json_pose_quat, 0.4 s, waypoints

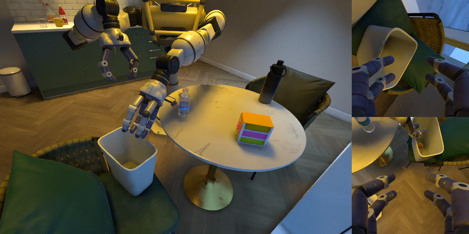R 769 -299 920, 32 14 -94, 57 -82 7, 87, tips 29 -56 235, 29 56 235, -29 56 235, -29 -57 235. L 1101 -181 807, 62 -40 -67, 72 -4 69, 95, tips 29 60 235, 29 -60 235, -29 -61 234, -29 61 234. Camera 1674 -49 1293, -81 6 -58, 4 100 4
{"right": {"position": [0.769, -0.299, 0.920], "rotation": [0.018, -0.936, -0.302, -0.177], "gripper": 0.087, "thumb": [0.029, -0.056, 0.235], "index": [0.029, 0.056, 0.235], "middle": [-0.029, 0.056, 0.235], "ring": [-0.029, -0.057, 0.235]}, "left": {"position": [1.101, -0.181, 0.807], "rotation": [0.384, 0.711, 0.577, 0.123], "gripper": 0.095, "thumb": [0.029, 0.060, 0.235], "index": [0.029, -0.060, 0.235], "middle": [-0.029, -0.061, 0.234], "ring": [-0.029, 0.061, 0.234]}}

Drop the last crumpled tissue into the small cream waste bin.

{"right": {"position": [0.736, -0.148, 0.929], "rotation": [0.030, -0.940, -0.290, -0.175], "gripper": 0.088, "index": [0.029, 0.057, 0.235], "middle": [-0.029, 0.057, 0.235]}, "left": {"position": [1.089, -0.155, 0.914], "rotation": [0.363, 0.721, 0.576, 0.129], "gripper": 0.096, "index": [0.029, -0.061, 0.235]}}
